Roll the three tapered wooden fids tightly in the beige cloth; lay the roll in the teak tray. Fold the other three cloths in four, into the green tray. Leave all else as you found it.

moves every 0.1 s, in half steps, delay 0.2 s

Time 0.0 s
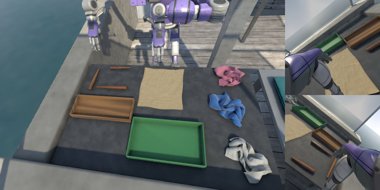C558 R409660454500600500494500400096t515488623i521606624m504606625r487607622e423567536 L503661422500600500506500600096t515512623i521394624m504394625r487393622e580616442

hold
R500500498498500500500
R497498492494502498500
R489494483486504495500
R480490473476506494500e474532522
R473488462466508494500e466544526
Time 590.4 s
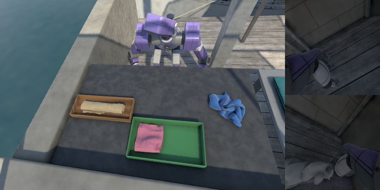C558 R453856456499600497454496411000t517544622i521557625m505555625r487551621e446768541 L569847424488599510514491599039t515480624i521426625m504426625r487426622e614768503

R500488500e504490502 L500490500e498490502
R500488500e504490502 L500490500e500490502
R500488500e504490502 L500488500e500490502
R500488500e504490502 L500488500e500488502
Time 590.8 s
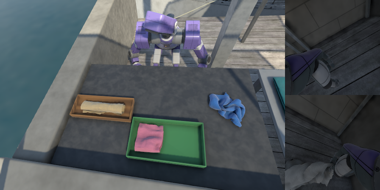C558 R453854457499600497454497411000t517544622i521557625m505555625r487551621e447766541 L570845424488599510514491599039t515480624i521426625m504426625r487426622e614766503

R500488500e504490502 L500488500e498488502
R500490500e504490500 L500490500e498488502
R500490500e504490500 L500490500e498488502
R500488500e504490502 L498488500e500488500
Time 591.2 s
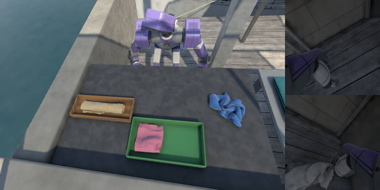C558 R453851457499600497454496411000t517544622i521557625m505555625r487551621e447764542 L570842424488599510514491599039t515480624i521426625m504426625r487426622e613764503

R500488500e504490502 L500488500e500488502
R500488500e504490502 L500488500e498490502
R500488500e506490502 L500488500e498488502
R500490500e506490502 L500490500e498488502
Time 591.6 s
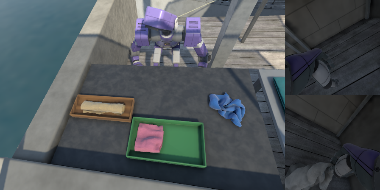C558 R453849457499600497454496411000t517544622i521557625m505555625r487551621e448762542 L570840424488599510514491599039t515480624i521426625m504426625r487426622e613761503

R500490500e504490500 L500490500e498488500
R500488500e504490502 L500488500e500488502
R500488500e504490502 L500488500e500488502
R500488500e504490502 L500488500e498488502
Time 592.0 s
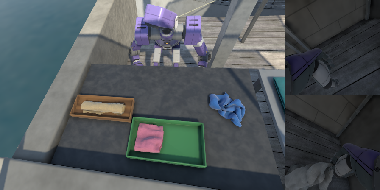C558 R453847456499600497454496411000t517544622i521557625m505555625r487551621e449760542 L570837424488599510514491599039t515480624i521426625m504426625r487426622e613759503

R500488500e504488500 L500488500e498488502
R500488500e504488502 L500488500e498488502
R500488500e504490502 L500488500e500488500
R502490500e504490502 L500490500e500488500
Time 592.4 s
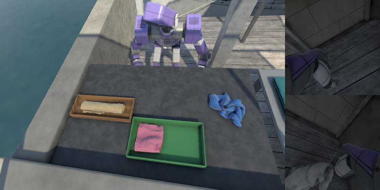C558 R453844456498600497454496411000t517544622i521557625m505555625r487551621e450757543 L570835424488599510514491599039t515480624i521426625m504426625r487426622e612756504

R500488500e504490500 L500488500e498488502
R500488500e504488500 L500488500e498488502
R500488502e504488502 L500490500e498488502
R500490500e504490502 L500490500e498488500
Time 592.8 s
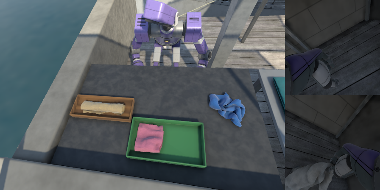C558 R453842456499600497454496411000t517544622i521557625m505555625r487551621e451755543 L570832424488599510514491599039t515480624i521426625m504426625r487426622e612754504

R500490500e504490500 L500488500e500488502
R500488498e504490500 L500488500e500488502
R500488500e504490502 L500490500e498490502
R500488500e504490502 L500490500e498490502
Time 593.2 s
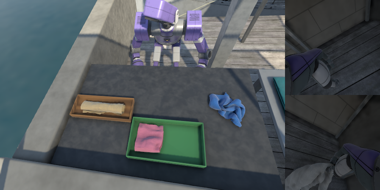C558 R453839457499600497454497411000t517544622i521557625m505555625r487551621e452753543 L570830424488599510514491599039t515480624i521426625m504426625r487426622e612751504

R500488500e504490500 L500488500e498488502
R500490500e504490500 L500488500e498488500
R500490500e504490500 L500490500e498488500
R500490500e504490500 L500490500e498490500
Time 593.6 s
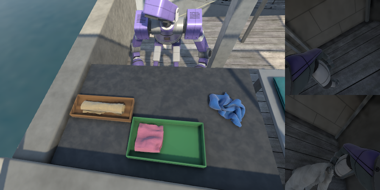C558 R453837456498600497454496411000t517544622i521557625m505555625r487551621e453751543 L570827424488599510514491599039t515480624i521426625m504426625r487426622e611749504

R500490500e504490502 L500490500e498490502
R500490500e504490502 L500490500e500490502
R500488500e504490502 L500490500e500488500
R500488500e504490500 L500490500e500488500
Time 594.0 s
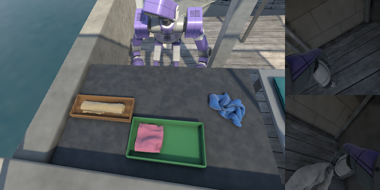C558 R453835456499600497454496411000t517544622i521557625m505555625r487551621e454748544 L570825424488599510514491599039t515480624i521426625m504426625r487426622e611746504

R500490500e504490500 L500488500e498490502
R500490500e502490500 L500490500e498490502
R500490500e502490500 L500490500e500490502
R500490500e504492500 L500490500e500490500
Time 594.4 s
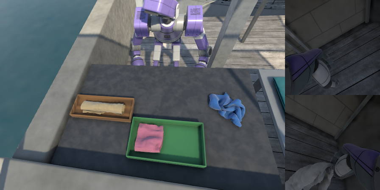C558 R453832456498600497454496411000t517544622i521557625m505555625r487551621e455746544 L570823424488599510514491599039t515480624i521426625m504426625r487426622e610744504

R500490500e504492500 L500490500e500490500
R500490500e504490500 L500490500e498490502
R500490500e504492500 L500490500e498490502
R500490500e504492500 L500492500e500490502
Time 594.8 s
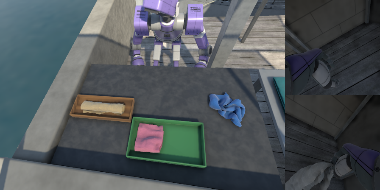C558 R453830456499600497454496411000t517544622i521557625m505555625r487551621e455744544 L570821424488599510514491599039t515480624i521426625m504426625r487426622e610742504

R500490500e504492500 L500492500e500490500
R500490500e504492500 L500490500e500490502
R500492500e502492500 L500490500e498492502
R500492500e502492500 L500492500e498492502
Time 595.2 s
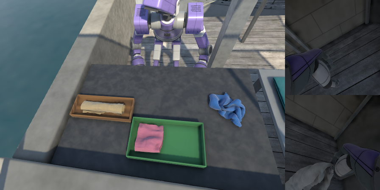C558 R453828456499600497454496411000t517544622i521557625m505555625r487551621e456742544 L570819424488599510514491599039t515480624i521426625m504426625r487426622e610740504

R500490500e504492500 L500492500e500492500
R500490500e504492500 L500490500e500492500
R500492500e504492500 L500490500e500492500
R500492500e504492500 L500492500e498492502
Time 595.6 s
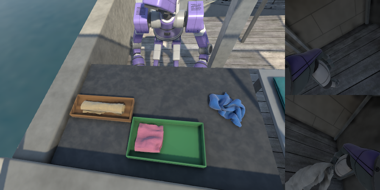C558 R453826456499600497454496411000t517544622i521557625m505555625r487551621e457741544 L570817424488599510514491599039t515480624i521426625m504426625r487426622e610738505

R500492500e504492500 L500494500e498492500
R500492500e502494500 L500492500e498492500
R500494500e502494500 L500492500e500494500
R500492500e502494500 L500492500e500494502
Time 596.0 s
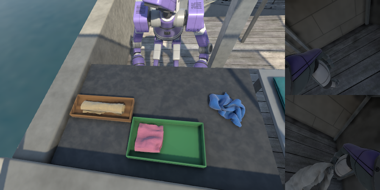C558 R453824456499600497454496411000t517544622i521557625m505555625r487551621e457739544 L570815424488599510514491599039t515480624i521426625m504426625r487426622e609736505

R500492500e504494502 L500492500e498492500
R500492500e504494500 L500494500e498492500
R500494502e502494500 L500494500e498494500
R500494500e502494500 L500494500e498494500
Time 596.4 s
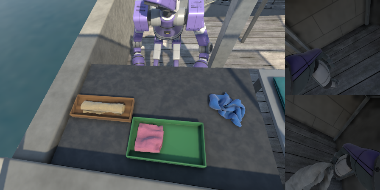C558 R453823456499600497454496411000t517544622i521557625m505555625r487551621e458738545 L570813424488599510514491599039t515480624i521426625m504426625r487426622e609735505

R500492500e504494500 L500492500e500494500
R500492500e504494500 L500494500e500494500
R500494500e502494500 L500494500e500494500
R500494500e502496500 L500494500e498494502
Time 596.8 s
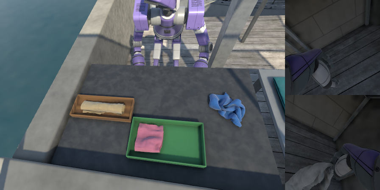C558 R453821456499600497454496411000t517544622i521557625m505555625r487551621e459736545 L570812424488599510514491599039t515480624i521426625m504426625r487426622e609733505

R500494500e504496500 L500494500e498496502
R500494500e504496500 L500494500e500494500
R500494500e502496500 L500494500e500494500
Re502496500 L500494500e500496500
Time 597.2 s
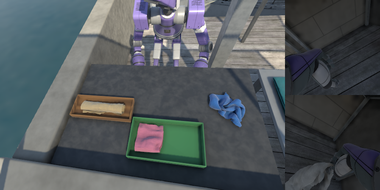C558 R453820456498600497454496411000t517544622i521557625m505555625r487551621e459735545 L570811424488599510514491599039t515480624i521426625m504426625r487426622e609732505

R500496500 L500496500e498496502
R500494500 L500496500e498496500
R500494500 L500494500e500496500
R500496500 Le500496500
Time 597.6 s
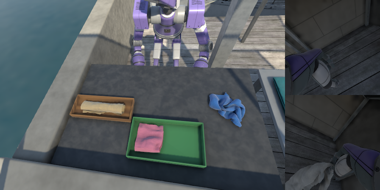C558 R453819456499600497454496411000t517544622i521557625m505555625r487551621e460734545 L570810424488599510514491599039t515480624i521426625m504426625r487426622e609731505

R500496500 L500496500
R500496500 L500496500
R500496500e508498501 L500496500
R500496500e510496501 L500496500
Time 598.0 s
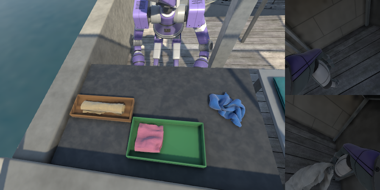C558 R453818456499600497454496411000t517544622i521557625m505555625r487551621e460734545 L570809424488599510514491599039t515480624i521426625m504426625r487426622e609730505

R500496500e506496500 L500496500
Re504498500 L500498500
R500498500 L500498500
R500498500 L500498500
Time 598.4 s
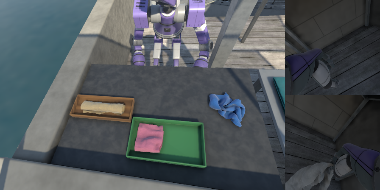C558 R453817457499600497454496411000t517544622i521557625m505555625r487551621e461733545 L570808424488599510514491599039t515480624i521426625m504426625r487426622e608729505

R500496500 L500496500
hold
hold
R500498500e508498499 L500498500
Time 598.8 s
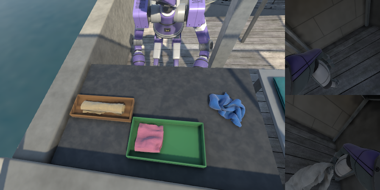C558 R453817457499600497454496411000t517544622i521557625m505555625r487551621e461733545 L570807424488599511514491599039t515480624i521426625m504426625r487426622e609729506

hold
hold
R500500500
hold
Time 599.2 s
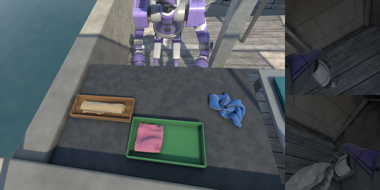C558 R453816457499600497454497411000t517544622i521557625m505555625r487551621e462732546 L570807424488599510514491599039t515480624i521426625m504426625r487426622e608729505

R500498500
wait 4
B499499500
B498498500
B497497500
B496496500
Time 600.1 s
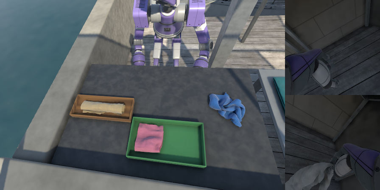C558 R453816457499600497454496411000t517544622i521557625m505555625r487551621e462732546 L570807424488599511514491599039t515480624i521426625m504426625r487426622e608729506

B495495500
B493495500
B492494500
B492493500
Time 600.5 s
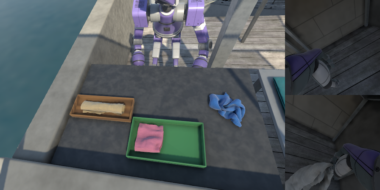C558 R452816459499600497454496411000t517544622i521557625m505555625r487551621e461732548 L568807426488599510514491599039t515480624i521426625m504426625r487426622e607729507

B491492500
B490491500
B490491500
B489490500
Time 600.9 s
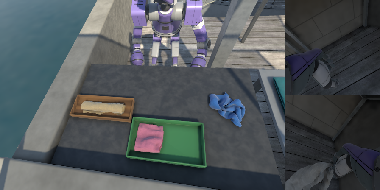C558 R449816462499600497454497411000t517544622i521557625m505555625r487551621e458732551 L566807430488599511514491599039t515480624i521426625m504426625r487426622e605729511

B488490500
B488490500
B488489500
B488489499
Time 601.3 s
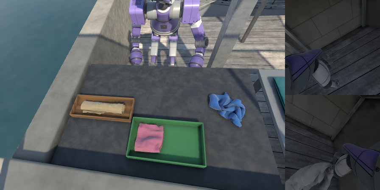C558 R446816468499600497454496411000t517544622i521557625m505555625r487551621e455732557 L562807435488599510514491599039t515480624i521426625m504426625r487426622e601729517

B487489499
B487489500
B487489500
B487489500
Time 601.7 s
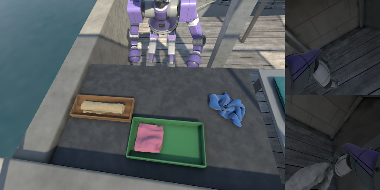C558 R442816474499600497454496411000t517544622i521557625m505555625r487551621e451732563 L558807441488599510514491599039t515480624i521426625m504426625r487426622e597729522

B488489500
B488489500
B489490500
B489490500
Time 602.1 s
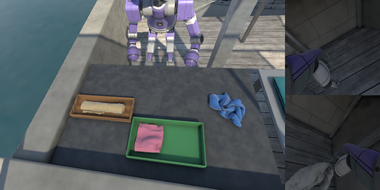C558 R438816480499600497454496411000t517544622i521557625m505555625r487551621e447732569 L554807447488599510514491599039t515480624i521426625m504426625r487426622e593729529

B489491500
B490492500
B491492500
B492493500
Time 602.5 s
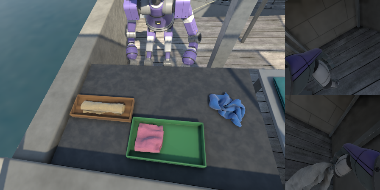C558 R435816485499600497454496411000t517544622i521557625m505555625r487551621e444732574 L551807452488599510514491599039t515480624i521426625m504426625r487426622e590729534

B493494500
B494495500
B495495500
B496496500
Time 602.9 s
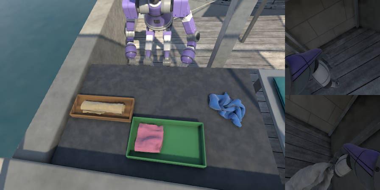C558 R432816489499600497454496411000t517544622i521557625m505555625r487551621e441732578 L548807456488599510514491599039t515480624i521426625m504426625r487426622e587729538

B497497500
hold
B499499500
hold
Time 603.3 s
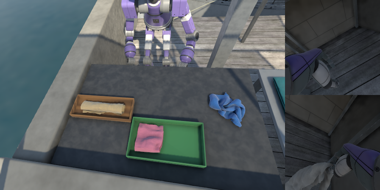C558 R431816491499600497454496411000t517544622i521557625m505555625r487551621e440732580 L547807458488599510514491599039t515480624i521426625m504426625r487426622e586729540

hold
hold
hold
hold
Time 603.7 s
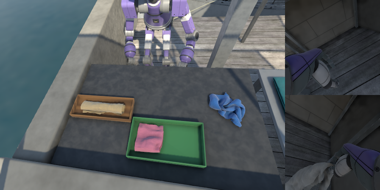C558 R430816491499600497454496411000t517544622i521557625m505555625r487551621e439732580 L547807459488599510514491599039t515480624i521426625m504426625r487426622e586729540

hold
hold
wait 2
R500498500 L500498500
hold
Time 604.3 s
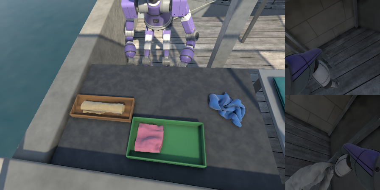C558 R430816491499600497454496411000t517544622i521557625m505555625r487551621e439732580 L547807459488599510514491599039t515480624i521426625m504426625r487426622e586729540

R500498500e510498501 L500498500
R500498500e512498501 L500498500
R500498500e508498501 L500498500
R500498500e504498500 L500498500
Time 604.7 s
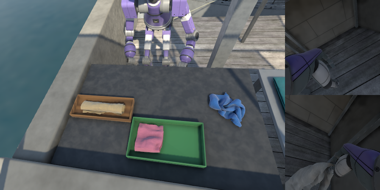C558 R430816491498600497454496411000t517544622i521557625m505555625r487551621e440732581 L547807459488599511514491599039t515480624i521426625m504426625r487426622e586728540

R500496500e504498500 L500496500
R500496500e504498502 L500496500
R500496500e504496502 L500496500
R500496500e504496500 L500496500
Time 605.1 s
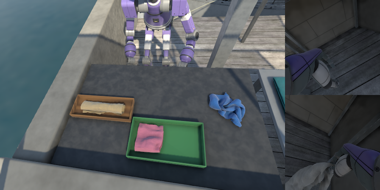C558 R430815491499600497454496411000t517544622i521557625m505555625r487551621e441732581 L547806459488599510514491599039t515480624i521426625m504426625r487426622e586728540

R500494500e504496500 L500494500
R500494500e504496500 L500494500e494498504
R500494500e502494500 L500494500e494498504
R500496502e502494500 L500496500e496496502
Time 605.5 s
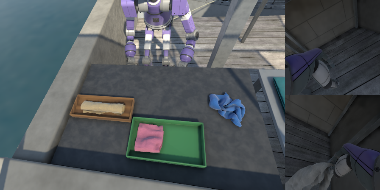C558 R430814491499600497454496411000t517544622i521557625m505555625r487551621e442731581 L547805459488599510514491599039t515480624i521426625m504426625r487426622e586727540

R500494502e504496500 L500496500e498496502
R500494500e504496500 L500494500e498494502
R500494500e504494500 L500492500e500494502
R500494500e504494500 L500492500e500494500
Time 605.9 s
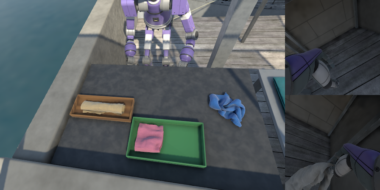C558 R430813491499600497454496411000t517544622i521557625m505555625r487551621e443730581 L547804459488599510514491599039t515480624i521426625m504426625r487426622e585726541

R500492500e504494500 L500494500e500494500
R500492500e504494500 L500494500e498494500
R500492500e502492500 L500492500e498492502
R500492500e502492500 L500492502e500492502
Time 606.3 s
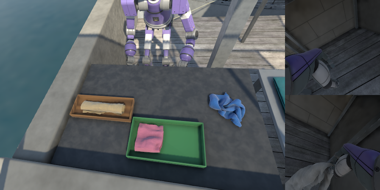C558 R430812491499600497454496411000t517544622i521557625m505555625r487551621e444729581 L547802459488599510514491599039t515480624i521426625m504426625r487426622e585725541

R500492500e504492500 L500492502e500492500
R500492500e504494500 L500492500e500492500
R500492500e502492500 L500492500e498492500
R500492500e502492500 L500492500e498492500
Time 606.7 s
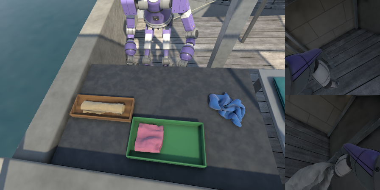C558 R430810491499600497454496411000t517544622i521557625m505555625r487551621e444727581 L547801459488599510514491599039t515480624i521426625m504426625r487426622e584723541

R502490500e504492500 L500490500e498492502
R500490500e504492502 L500490500e498492500
R500490500e502492500 L500490500e500492500
R500490500e502492500 L500490500e500490500
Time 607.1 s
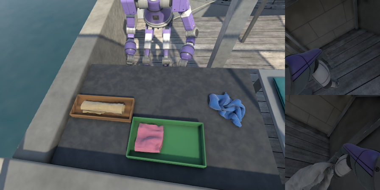C558 R430808491499600497454496411000t517544622i521557625m505555625r487551621e445725581 L547799459488599510514491599039t515480624i521426625m504426625r487426622e584721541

R500490500e504492500 L500492500e500490500
R500490500e504492500 L500490500e498492500
R500490500e502490500 L500490500e498490502
R500490500e502490500 L500490500e498490500
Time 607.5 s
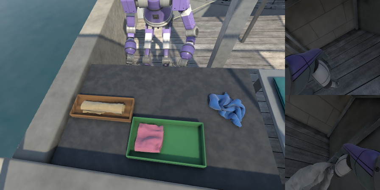C558 R430806491499600497454496411000t517544622i521557625m505555625r487551621e446724581 L547797459488599511514491599039t515480624i521426625m504426625r487426622e584719541

R500490500e502492500 L500490500e500490500
R500488500e504492500 L500488500e500490500
R500488500e504490500 L500488500e500490500
R500488500e502490500 L500488500e498490500
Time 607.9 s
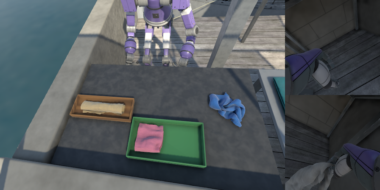C558 R430804491499600497454497411000t517544622i521557625m505555625r487551621e446722581 L547794459488599510514491599039t515480624i521426625m504426625r487426622e584717541

R500490500e502490500 L500490500e498490500
R500490500e502490500 L500490500e498490500
R500490500e502490500 L500488500e500490500
R500488500e502492500 L500490500e500490500
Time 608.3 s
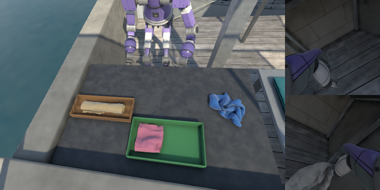C558 R430801491499600497454496411000t517544622i521557625m505555625r487551621e447720581 L547792459488599511514491599039t515480624i521426625m504426625r487426622e584715542

R500488500e504490500 L500490500e500490500
R500488500e504490500 L500488500e498490500
R500490500e502490500 L500488500e498490502
R500490500e502490500 L500488500e500490500
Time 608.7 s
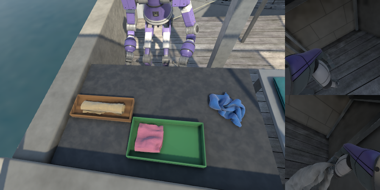C558 R430799491499600497454496411000t517544622i521557625m505555625r487551621e447717581 L547790459488599510514491599039t515480624i521426625m504426625r487426622e583713542

R500488500e502490500 L500490500e500490500
R500488500e502490500 L500490500e500490500
R500488500e502490500 L500488500e498490502
R500490500e502490500 L500488500e500490502
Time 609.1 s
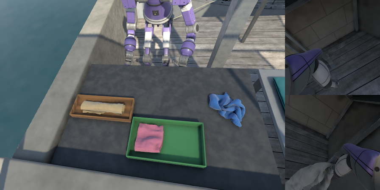C558 R430796491499600497454496411000t517544622i521557625m505555625r487551621e448715581 L547787459488599510514491599039t515480624i521426625m504426625r487426622e583711542

R500490500e502490500 L500490500e500490500
R500488500e502490500 L500490500e500490500
R500488500e502490500 L500488500e500490502
R500488500e502490500 L500488500e500490502
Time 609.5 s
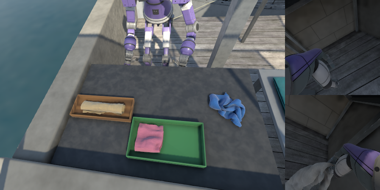C558 R430794491499600497454496411000t517544622i521557625m505555625r487551621e448713581 L547785459488599510514491599039t515480624i521426625m504426625r487426622e583709542

R500490500e502490500 L500490500e500490500
R500490500e504490500 L500490500e498490500
R500490500e504490500 L500490500e498490502
R500488500e502490500 L500490500e500490500
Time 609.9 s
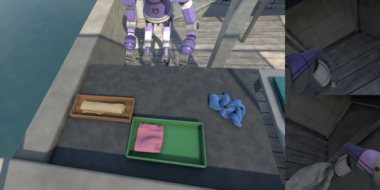C558 R430792491499600497454496411000t517544622i521557625m505555625r487551621e449711582 L547782459488599510514491599039t515480624i521426625m504426625r487426622e583706542

R500488500e502492500 L500490500e500490500
R500490500e502492500 L500490500e500492500
R500490500e502492500 L500490500e500492502
R500490500e502490500 L500490500e498490500
